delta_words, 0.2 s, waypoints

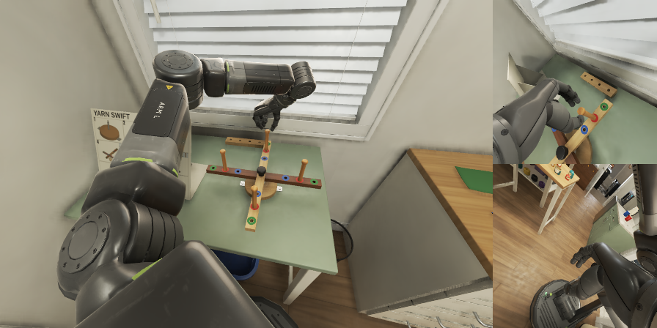R 363 339 -152, 0 100 0, -19 0 -98, 44, tips 15 17 125, 24 76 126, 6 76 125, -10 40 66, -21 39 60. L 68 367 573, 5 100 8, 84 0 -54, 25, tips 15 -27 124, 23 -67 125, 7 -67 125, -10 -41 62, -22 -40 56. Base. Head 45 43. Camera 1381, -2 70 71, 100 3 0

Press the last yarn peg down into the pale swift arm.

R right 0t500500500i500500500m500500500r500500500l501500499 L right 1 close 1t500498500i501502500m500502500r500500503l500500503 B500500500
